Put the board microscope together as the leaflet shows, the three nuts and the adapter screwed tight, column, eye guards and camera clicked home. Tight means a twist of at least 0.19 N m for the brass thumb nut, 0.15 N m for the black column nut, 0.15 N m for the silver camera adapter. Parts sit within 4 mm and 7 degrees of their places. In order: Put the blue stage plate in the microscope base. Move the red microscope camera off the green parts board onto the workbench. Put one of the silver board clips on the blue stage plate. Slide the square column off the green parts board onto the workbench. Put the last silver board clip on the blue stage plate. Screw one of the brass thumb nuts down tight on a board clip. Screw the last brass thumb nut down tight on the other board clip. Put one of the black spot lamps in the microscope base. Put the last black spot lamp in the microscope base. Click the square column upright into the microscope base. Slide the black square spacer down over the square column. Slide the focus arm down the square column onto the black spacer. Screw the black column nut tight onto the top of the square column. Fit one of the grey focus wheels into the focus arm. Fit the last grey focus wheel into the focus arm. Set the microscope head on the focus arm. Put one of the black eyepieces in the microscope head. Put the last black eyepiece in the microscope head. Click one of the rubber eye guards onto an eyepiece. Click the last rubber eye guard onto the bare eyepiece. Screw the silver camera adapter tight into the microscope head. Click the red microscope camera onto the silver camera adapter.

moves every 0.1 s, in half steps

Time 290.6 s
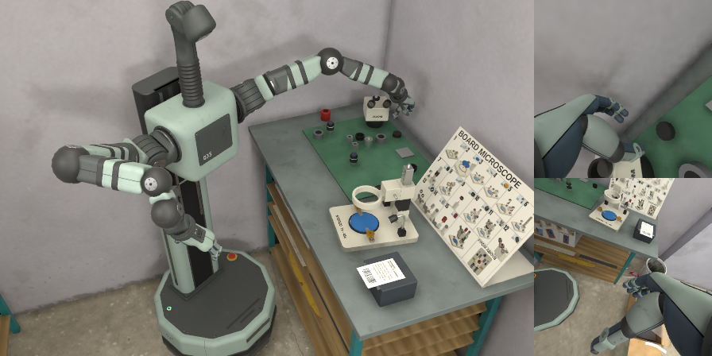C539 R446742472469588535594535497080t513490603i518589604m503590605r489590602e378683484 L621780671485596523415500447047t513490604i520431605m505431605r492466556e543702639

L498570507499498498500
L497544505
L496520501
L496504501
L497498499500500500500
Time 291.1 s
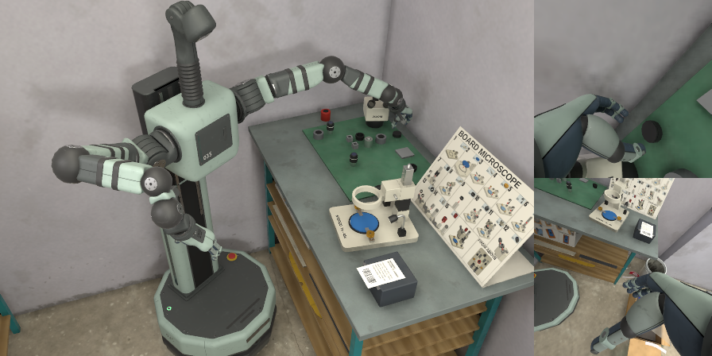C539 R446742472469588535594535497080t513490603i518589604m503590605r489590602e378683484 L621789672486596522416500446047t513490604i520431605m505431605r492466556e545709638

hold
L498496501
L498498501
L496510499
L493524498
L494536500
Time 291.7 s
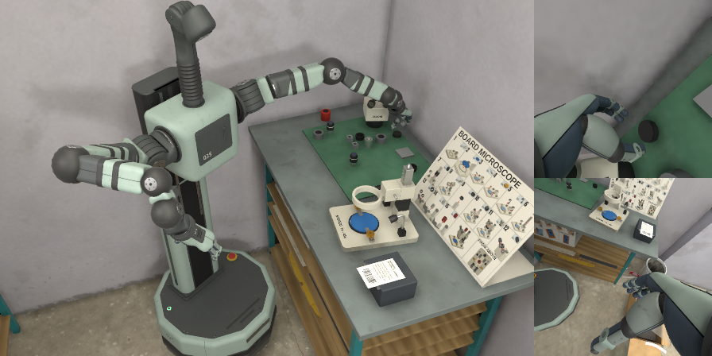C539 R446742472469588535594535497080t513490603i518589604m503590605r489590602e378683484 L620792672486596522416500446047t513490604i520431605m505431605r492466556e545711638

L494542500499500498500
L496536499
L496524499
L496512499
hold
